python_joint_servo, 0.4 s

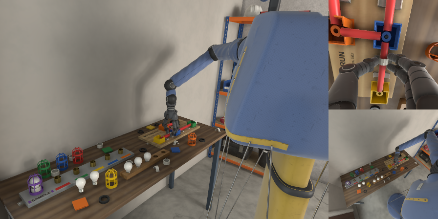R joints 80 74 -116 112 -59 -15 -31, 516 -533 52, -3 -1 -100, -91 41 2, 21, tips 0 -23 176, 15 20 178, -15 21 178. Torso joints 910. Base. Camera 239 964 744, 21 -92 -32, -97 -23 5
arm.servo_j([1.390, 1.283, -2.024, 1.947, -1.025, -0.266, -0.549])
arm.gripper.move(0.021)
arm.move_thumb(0.000, -0.023, 0.176)
arm.move_index(0.015, 0.020, 0.178)
arm.move_middle(-0.015, 0.021, 0.178)
torso.move(0.910)
base.move(0.000, 0.000, 0.000)

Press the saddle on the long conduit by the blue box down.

arm.servo_j([1.406, 1.310, -2.009, 1.989, -1.053, -0.279, -0.512])
arm.gripper.move(0.033)
arm.move_thumb(0.000, -0.028, 0.176)
arm.move_index(0.015, 0.028, 0.178)
arm.move_middle(-0.015, 0.027, 0.178)
